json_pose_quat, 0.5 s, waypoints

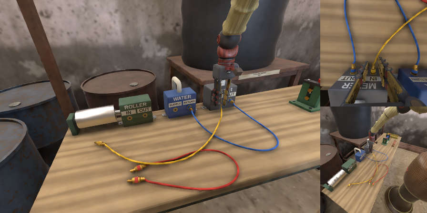R 731 -174 903, -1 0 -100, -7 100 0, 31. Base. Camera 133 233 1260, 87 -17 -47, -22 -97 -7
{"arm": {"position": [0.731, -0.174, 0.903], "rotation": [0.003, 0.036, -0.999, -0.001], "gripper": 0.031}, "base": [0.000, 0.000, 0.000]}

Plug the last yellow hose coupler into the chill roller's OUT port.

{"arm": {"position": [0.706, -0.118, 0.942], "rotation": [0.002, 0.036, -0.999, -0.001]}}
